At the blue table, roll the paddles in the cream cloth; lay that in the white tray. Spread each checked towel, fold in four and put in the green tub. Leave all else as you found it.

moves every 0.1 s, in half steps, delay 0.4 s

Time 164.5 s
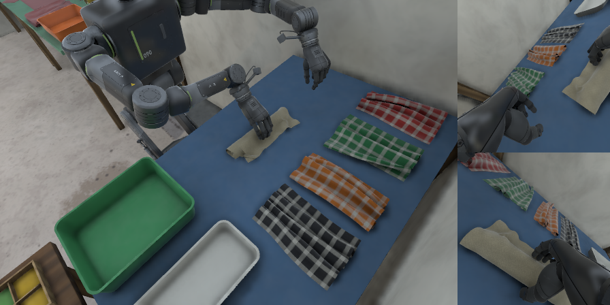C552 R509678414501600499567498426066t515506625i521587625m504587625r488589622l472590609e430614384 L560656447500600500460500592014t515474624i515433626m506457574r490459566l478461559e521614541

Rl500501500
hold
hold
R498498501
Rt500504500i500497500m500497500r500498500l500499500
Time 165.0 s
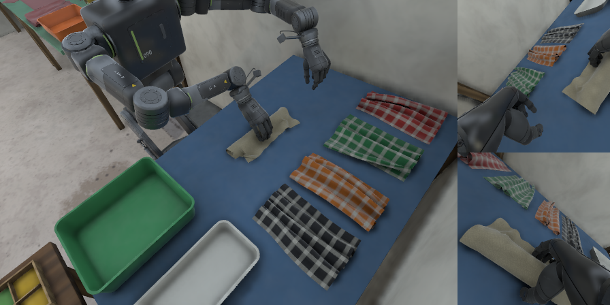C552 R509679414501600499567498426066t515506624i521587625m504587625r488589622l473588610e430615384 L560656447500600500460500592014t515474624i515433626m506457574r490459566l478461559e521614541

Rt500506500i500494500m500495500r500496500l500497500
Rt500506500m500495500r500496500
Rt500505500i500495500m500495500r500496500
Rt500505500i500495500m500495500r500495500
Ri500495500m500495500r500495500l499503498
Rt500504500i500495500m500495500r500495500l499508498
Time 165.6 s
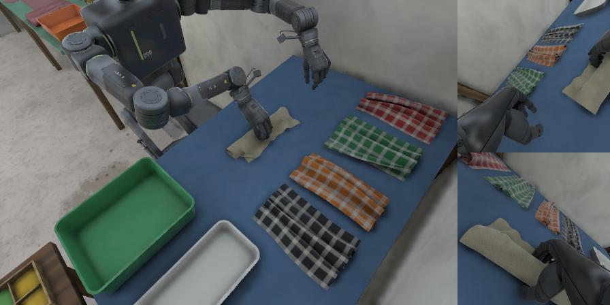C552 R509679414501600499567498426056t515511624i521582625m504583625r488585622l474583611e430615384 L560656447500600500460500592014t515474624i515433626m506457574r490459566l478461559e521614541

Rt500504500i500495500m500495500r500495500
Rt500504500i500495500m500495500r500495500
Rt500503500i500495500m500495500r500495500
Rt500503500i500495500m500495500r500494500
Rt500503500i500495500m500495500r500494500
